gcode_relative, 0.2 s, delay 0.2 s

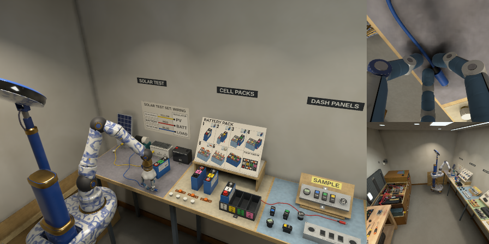R 329 -236 17, -1 1 -100, 51 -86 -1, 15, tips 0 -16 146, 13 8 146, -13 8 147. Base. Camera -690 -1102 1114, 78 45 -44, 48 -88 -6

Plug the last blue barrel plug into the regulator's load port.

G91 G1 X0.0 Y0.0 Z0.0 A0.0 B0.0 C0.0 S10.5
M100 (thumb) 0.0 3.8 1.0
M100 (index) -2.0 -2.0 0.7
M100 (middle) 2.5 -2.2 0.4
